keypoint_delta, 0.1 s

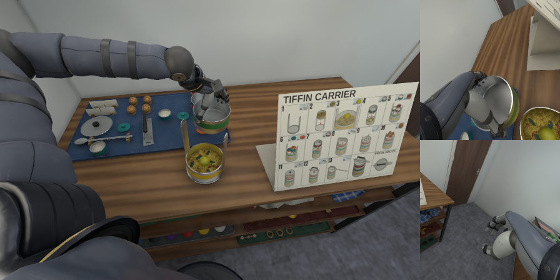R 555 220 -214, 18 94 30, 85 -30 43, 26, tips 15 26 124, 24 67 125, 6 67 125, -10 40 66, -21 39 59. L 9 386 466, 0 100 1, -66 1 -75, 96, tips 16 21 117, 21 -114 120, 4 -112 122, -12 -109 121, -28 -104 102. Head 30 49. Camera 543, 0 75 66, 100 0 0

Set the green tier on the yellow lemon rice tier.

R500500500t500500500i500499500m500500501r500500500l500500500 L500513453494500506506500495t496497500i499513505m500509502r501505502l500500500
